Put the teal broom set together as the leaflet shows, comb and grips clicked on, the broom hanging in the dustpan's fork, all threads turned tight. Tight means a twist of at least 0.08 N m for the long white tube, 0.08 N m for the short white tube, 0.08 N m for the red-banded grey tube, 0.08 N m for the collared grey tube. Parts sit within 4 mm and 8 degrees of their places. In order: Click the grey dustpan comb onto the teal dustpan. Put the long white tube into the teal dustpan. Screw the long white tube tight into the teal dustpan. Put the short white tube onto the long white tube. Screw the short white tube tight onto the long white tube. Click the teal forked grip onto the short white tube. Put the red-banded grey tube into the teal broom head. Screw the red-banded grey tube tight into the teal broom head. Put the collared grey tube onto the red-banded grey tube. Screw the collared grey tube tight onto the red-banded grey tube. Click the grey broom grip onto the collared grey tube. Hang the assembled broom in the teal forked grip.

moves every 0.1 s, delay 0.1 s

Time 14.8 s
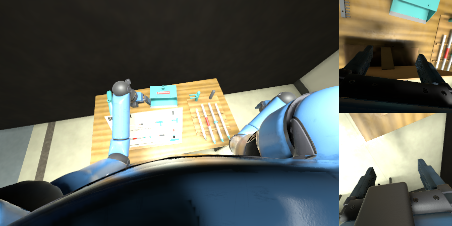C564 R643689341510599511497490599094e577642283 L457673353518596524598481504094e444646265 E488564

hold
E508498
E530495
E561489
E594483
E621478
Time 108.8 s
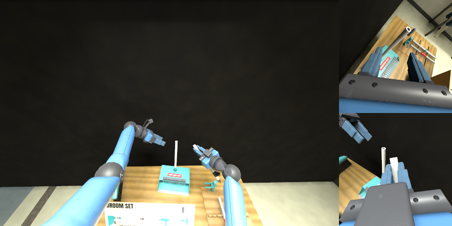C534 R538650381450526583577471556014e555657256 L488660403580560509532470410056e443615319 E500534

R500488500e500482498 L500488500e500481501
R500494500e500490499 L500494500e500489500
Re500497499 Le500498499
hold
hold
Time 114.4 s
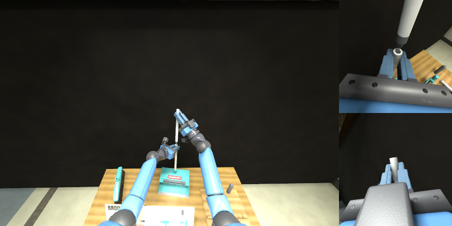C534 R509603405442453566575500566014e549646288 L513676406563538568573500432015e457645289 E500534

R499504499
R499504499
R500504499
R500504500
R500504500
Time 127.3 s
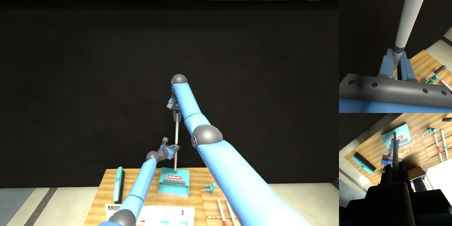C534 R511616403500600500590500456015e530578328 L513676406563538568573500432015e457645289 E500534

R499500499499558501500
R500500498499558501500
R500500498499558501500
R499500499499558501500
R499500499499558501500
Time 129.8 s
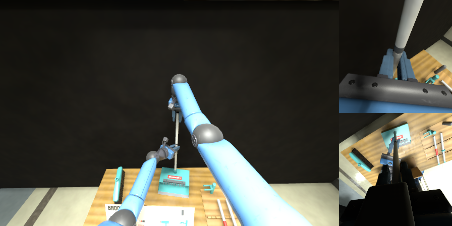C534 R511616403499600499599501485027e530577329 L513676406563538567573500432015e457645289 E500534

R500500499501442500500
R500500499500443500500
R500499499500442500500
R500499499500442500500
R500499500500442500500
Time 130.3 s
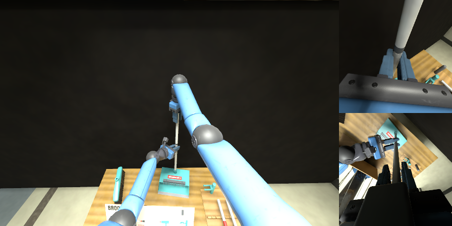C534 R511617403500600499547501588027e530577328 L513676406563538567573500432015e457645289 E500534

R500499500500442500500
R500499499501442500500
R500500499500442501500
R500500499500442500500
R500499500501442500500
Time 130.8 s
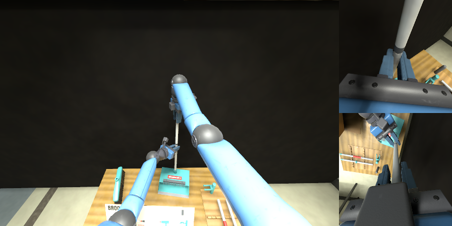C534 R511616403500600499442500581027e530577328 L513676406563538567573500432015e457645289 E500534

R499500499500442500500
R500499500500443501500
R500499500500447501473
R501499499500467500500
R500500499500488500500
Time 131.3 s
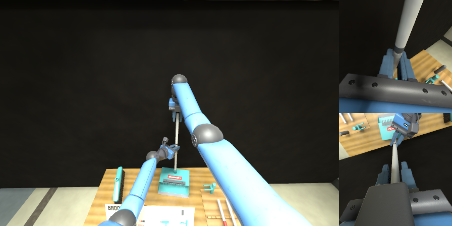C534 R511616403500600499400500503027e530577329 L513676406563538567573500432015e457645289 E500534

hold
hold
hold
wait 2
R500499499500525500500
R500500499500550500500
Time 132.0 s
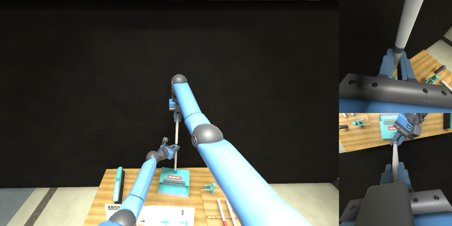C534 R511616403500600499400500498015e530577329 L513676406563538568573500432015e457645289 E500534

R500500500500557500500
R500500500500558500500
R500500499500558500500
R500500499500558499500
R500500499499558499500
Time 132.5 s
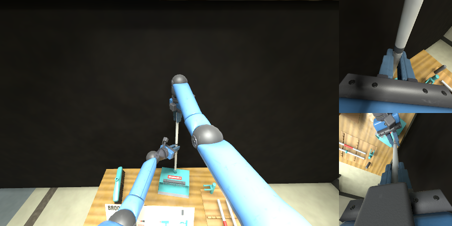C534 R511617403499600500448500586015e530578328 L513676406563538567573500432015e457645289 E500534

R500500499499558500500
R500500499499558500500
R500500499499558499500
R500499498499558500500
R500499498499558500500
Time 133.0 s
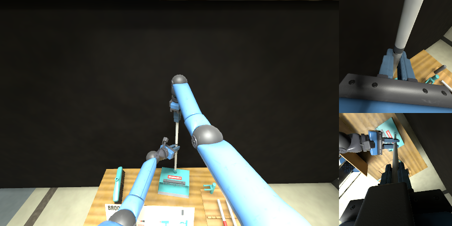C534 R510617404500600500563500577015e530579328 L513676406563538567573500432015e457645289 E500534

R500500498499558500500
R500500498498558500500
R500500498498558500500
R500500498499558501500
R500500498499557501500
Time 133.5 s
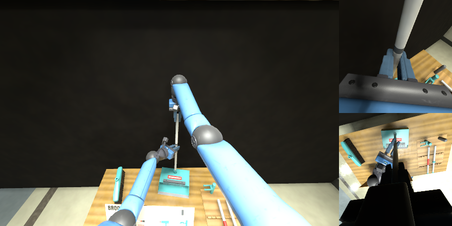C534 R511617404500600501597500477015e530579328 L513676406563538567573500432015e457645289 E500534

R499500498499557501500
R499500498499558501500
R499499498499558501500
R499500499499558501500
R499500499499558502500
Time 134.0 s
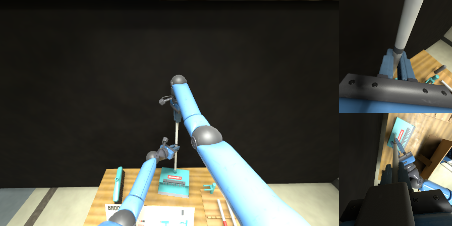C534 R511617403501600500523500403015e530578328 L513676406563538568573500432015e457645289 E500534

R499500499500558502500
R499500499500558501500
R499499499500558501500
R499499500500554501512
R499500500500533501500
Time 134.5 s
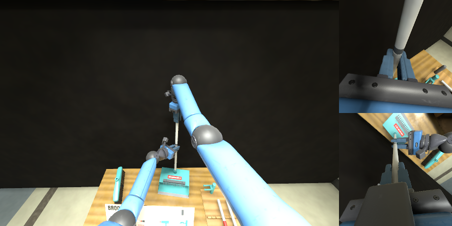C534 R511617403501600500423500436015e530578328 L513676406563538568573500432015e457645289 E500534

R500499500500511501500
R500499499500502501500
hold
R500500500
R500500500500496500500
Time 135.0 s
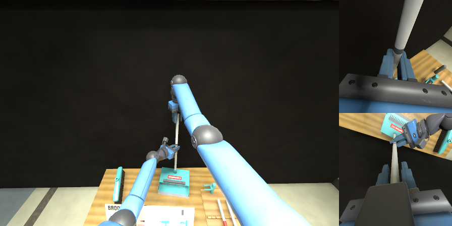C534 R511617403500600499412500452027e530578328 L513676406563538567573500432015e457645289 E500534

R500499499500476500500
R500499499500455500500
R500499500500446501500
R500499500500444501500
R500499499501444500500
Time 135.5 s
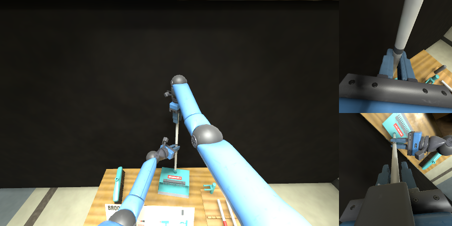C534 R511617403500600499462499408027e530577329 L513676406563538567573500432015e457645289 E500534

R500500499501444500500
R500500499500445500500
R500500499500445500500
R500499499500444500500
R500499500500444500500
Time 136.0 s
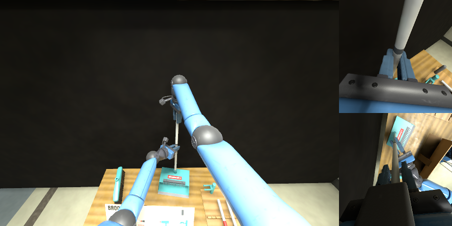C534 R511617403500600500563500422027e530579328 L513676406563538567573500432015e457645289 E500534

R500499500500444500500
R500500499500444500500
R500500499500445500500
R500499499500445500500
R500499499500444500500
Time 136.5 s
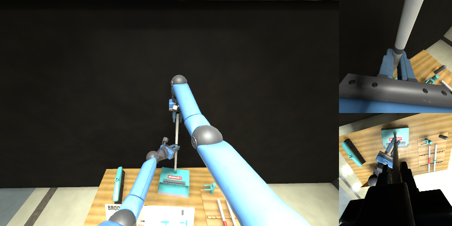C534 R511617403500600500598500518027e530578328 L513676406563538567573500432015e457645289 E500534

R500500499500444500500
R500500500500444500500
R500499500500444500500
R500499499500445500500
R500499499500449501473
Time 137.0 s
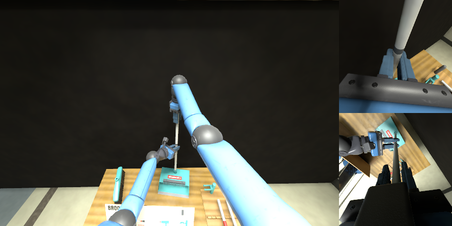C534 R511617403500600500531500595027e530578328 L513676406563538567573500432015e457645289 E500534

R500499500500468500500
R500499500500489500500
hold
hold
hold
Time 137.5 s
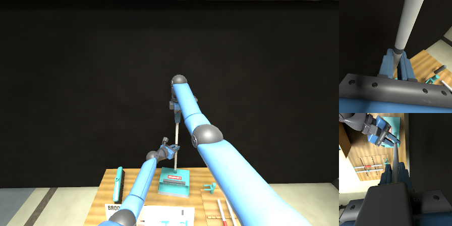C534 R510617403499600499492501600015e530577328 L513676406563538567573500432015e457645289 E500534

hold
hold
R500500499500524500500
R500500499500548500500
R500500499499555500500
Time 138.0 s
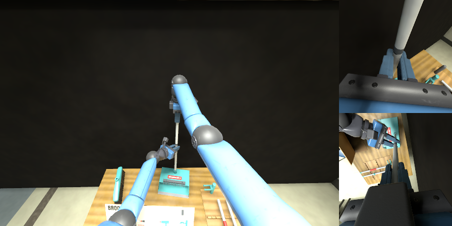C534 R510617403499600500528500596015e530578328 L513676406563538567573500432015e457645289 E500534

R500500499499555500500
R500500498499555500500
R500500498499556500500
R500500498499556500500
R500500498499556500500
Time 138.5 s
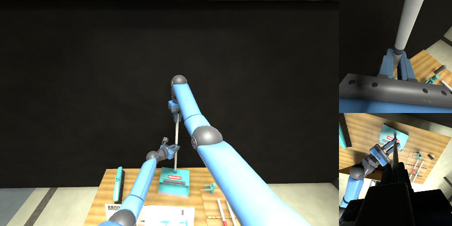C534 R511617404500600501598500521015e530579328 L513676406563538567573500432015e457645289 E500534

R500500498499555500500
R500500498499555501500
R499500498499556501500
R499500499499556501500
R499500499499556501500
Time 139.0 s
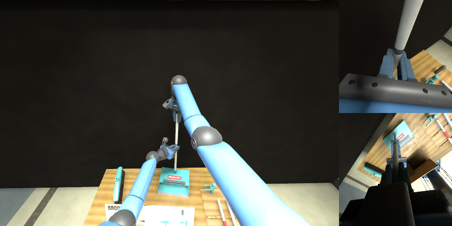C534 R511617404501600501566500424015e530579328 L513676406563538568573500432015e457645289 E500534

R499500499499556501500
R499500499499555501500
R499500499499555501500
R499500499500556501500
R499500499500556501500
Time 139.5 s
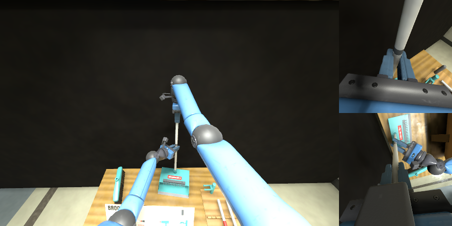C534 R511617403501600500465500406015e530578328 L513676406563538567573500432015e457645289 E500534

R499500499500556501500
R499500499500552501500
R500500500500532501500
R500500500500512501500
hold
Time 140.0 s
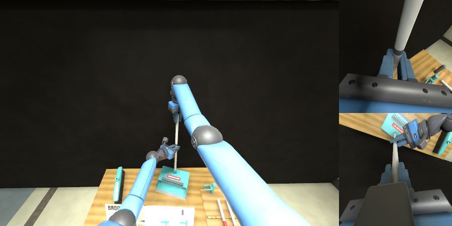C534 R511618403500600500412500452015e530578328 L513676406564538567573500431015e457645289 E500534

hold
R500500499500500500540 L500499500500499500540
R500500499500500500540 L500499500500499500540
R500500499500501500540 L500500499500500500540
R500500499499501500540 L500500499500500500540
R500500500500500500540 L500499500500499500540
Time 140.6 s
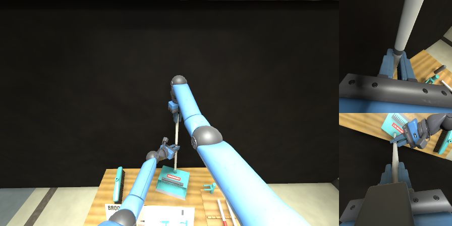C534 R511618403500600500412500452022e530578328 L513676406564538567573500431017e457645289 E500534

R500499500500500501527 L500500500500499500532
L500500500500500500500
L500500499
R500499500501500500500 L499500499
R499499502503500500500 L495498495
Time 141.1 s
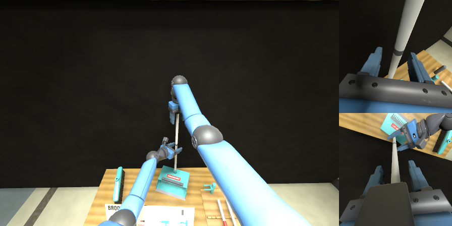C534 R511618403499600499412499452056e530579328 L513676406563538568573500432057e457645289 E500534

R499499503506500501500 L490494490
R498499505511500503500 L486491485
R498499506514500504500 L484490483
R499499505517500504500 L486491484
R500498502519500505500 L490493488
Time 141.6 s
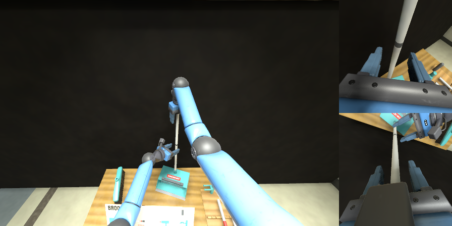C534 R510617406495598518412504453056e531597325 L507672399563538568573500432057e453650280 E500534

R501498496519500505500 L495496494
R503498490519500505500
R504497483519500505500
R506496478519500504496
R510501475517497501500
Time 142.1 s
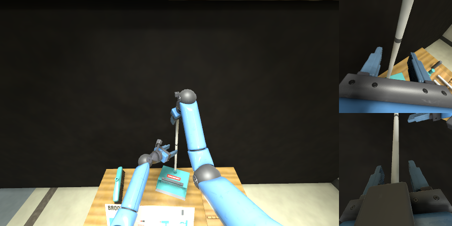C534 R511616401486584553411513456056e534623311 L505671397563538568573500432057e452651279 E500534

R514510475513494497500
R520525478509491490500
R525539483506487484500 L500500500
R528550487503484479500
R530556488500482476500
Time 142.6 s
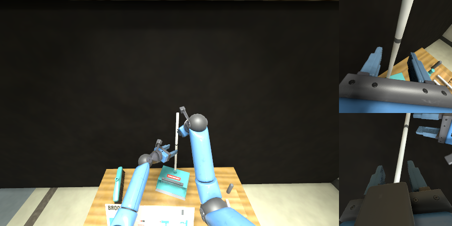C534 R522629389488574566425537445052e542642293 L505671397563538568573500432057e452651279 E500534

R531558488498481475500
R531558488498480474500
R531558488497479474500
R531558487496479475500
R531558486495479475500
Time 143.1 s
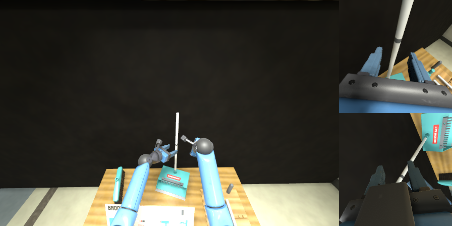C534 R537658383500579562469559425052e547651278 L505671397563538568573500432057e452651279 E500534

R531558486495478475500
R531557486494477476500
R531556485493476476500
R531556485492476476500
R531556485491475476500
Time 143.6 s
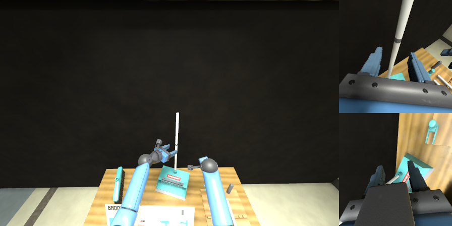C534 R556694375514583555538547420052e552657263 L505671397563538568573500432057e452651279 E500534

R531556484490474476500
R530554484490475478500
R527549488491478481500
R522541492493482484500
R515529496495488490500
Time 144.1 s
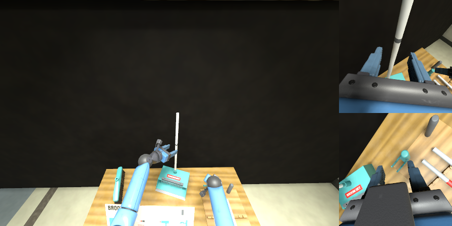C534 R572723367524584548582509443052e554657261 L505671397563538568573500432057e452651279 E500534

R509519500497493495500
R504509501
R501502500500500499500
hold
hold
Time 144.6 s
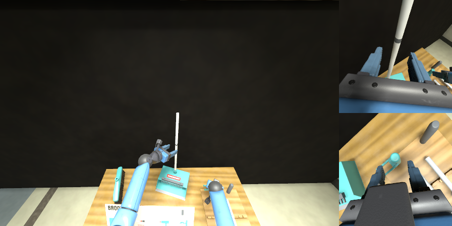C534 R576731366527584548587500451052e554657263 L505671397563538568573500432057e452651279 E500534

hold
hold
R500499501
hold
hold
R500500500
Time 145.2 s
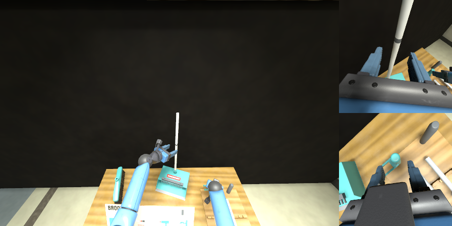C534 R576731367527584548587500451052e554657263 L505671397563538568573500432057e452651279 E500534

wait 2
R502504503
R504509506500499500500
R506514509
R507517511
R506516510
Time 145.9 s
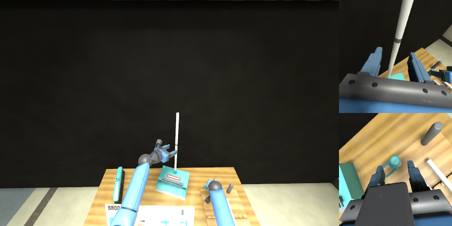C534 R578736370526584548587500451052e556654270 L505671397563538568573500432057e452651279 E500534

R504514508
R503511506
R502507504
R501503502
hold
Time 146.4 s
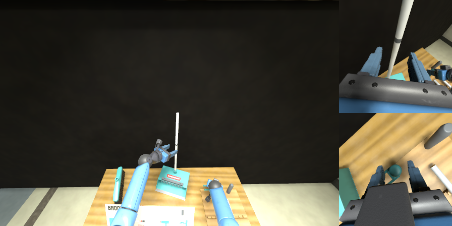C534 R580742374526584548587500451052e557651278 L505671397563538568573500432057e452651279 E500534

hold
R500500500500500500460
R500500500500500500460
R500499500500500500460
hold
R500500499500500500460
R500500499500500500468
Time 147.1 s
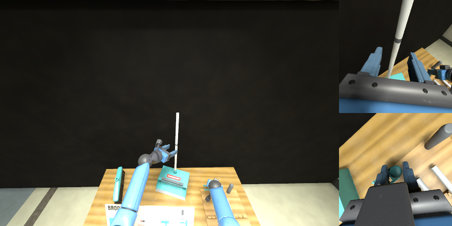C534 R580742374526584548587500451024e557651278 L505671397563538568573500432057e452651279 E500534

hold
R500500500
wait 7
R501501500
hold
hold
R500493500 L491494501500502501500
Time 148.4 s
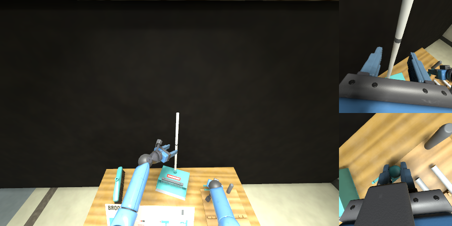C534 R580742374526584548587500452023e557651278 L505671397563538568573500432057e452651279 E500534

R499483501 L481486503500503502500
R496472503500499500500 L471477505501505503500
R492463505500498501500 L462471506502507504500
R484456510499496503500 L456466508503508505500
R477451515498494504500 L453465509503509506500
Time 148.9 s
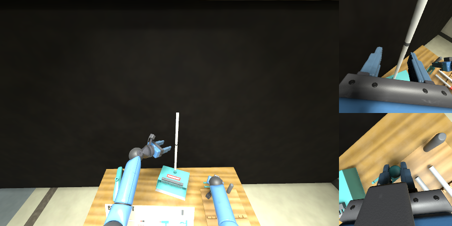C534 R578728375524584548588501453023e556654272 L490660400567540563566505425057e446648285 E500534

R472448518498492504500 L455466509503509506500
R468446520498490504500 L460469508503508506500
R466445521499488505500 L468476506503506505500
R466444521499486505500 L478483504502505503500
R466444519499485504500 L489491502
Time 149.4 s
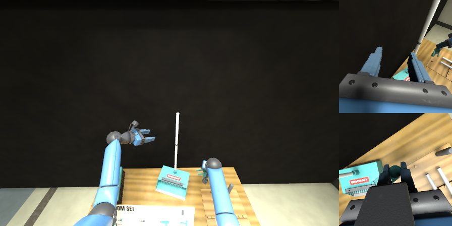C534 R561699385508587548595508471023e554651278 L468644403571544555554516417057e437640296 E500534

R466444519499485503500 L497497500
R466444518500484503500
R466444517500483502500 L500500500501500500500
R468446516501484502500
R472452514501485502500
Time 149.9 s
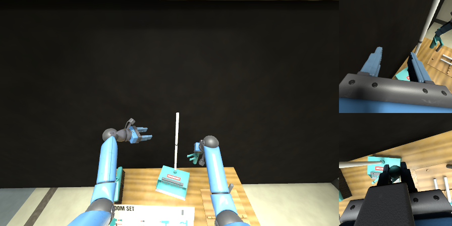C534 R542668395489587548599512500023e551642294 L466642404572544554552518417057e436640296 E500534

R478462510501488501500
R485473507501491501500
R492486504 L501499499
R498496501
hold
